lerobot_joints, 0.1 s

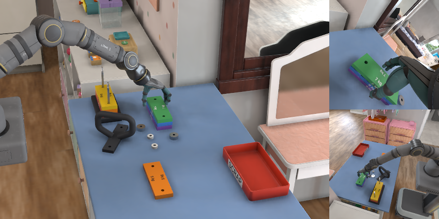R joints -25 60 -11 68 -13 18 34, 646 179 65, 0 1 -100, 100 0 0, 68, tips 13 -1 104, 20 80 105, 6 80 106. Torso joints 554. Base. Camera 202 -1485 1081, 24 82 -52, 96 -27 2
{"j1.pos": -25.3, "j2.pos": 60.1, "j3.pos": -10.5, "j4.pos": 68.4, "j5.pos": -13.2, "j6.pos": 17.9, "j7.pos": 34.5, "grip.pos": 84, "thumb_x.pos": 12.8, "thumb_y.pos": -0.6, "thumb_z.pos": 104.3, "index_x.pos": 20.2, "index_y.pos": 79.6, "index_z.pos": 105.5, "middle_x.pos": 5.7, "middle_y.pos": 79.8, "middle_z.pos": 105.5, "t1.pos": 553.6, "forward.pos": 0.0, "left.pos": 0.0, "turn_left.pos": 0.0}

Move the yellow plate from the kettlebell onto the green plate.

{"j1.pos": -36.0, "j2.pos": 51.5, "j3.pos": -17.1, "j4.pos": 82.7, "j5.pos": -13.5, "j6.pos": 14.5, "j7.pos": 41.6, "grip.pos": 85, "thumb_x.pos": 13.0, "thumb_y.pos": -1.0, "thumb_z.pos": 104.3, "index_x.pos": 20.2, "index_y.pos": 79.9, "index_z.pos": 105.4, "middle_x.pos": 5.6, "middle_y.pos": 80.1, "middle_z.pos": 105.5, "t1.pos": 553.6, "forward.pos": 0.0, "left.pos": 0.1, "turn_left.pos": 0.0}
